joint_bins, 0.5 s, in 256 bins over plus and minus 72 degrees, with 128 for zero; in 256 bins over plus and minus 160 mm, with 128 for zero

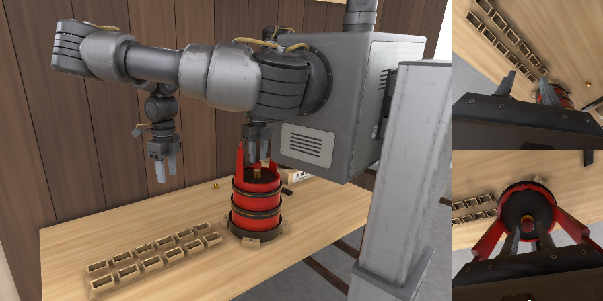R joints 103 0 -107 128 -69 0 46, 342 -39 277, 0 0 -100, -19 -98 0, 36. L joints 102 35 -113 116 -71 1 14, 466 245 262, 0 0 -100, 41 -91 0, 50. Torso joints 823. Base. Camera -227 657 631, 68 -65 -35, -69 -72 0

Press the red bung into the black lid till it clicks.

128 128 128 128 128 128 128 0 128 128 128 128 128 128 128 116 128 128 128 128
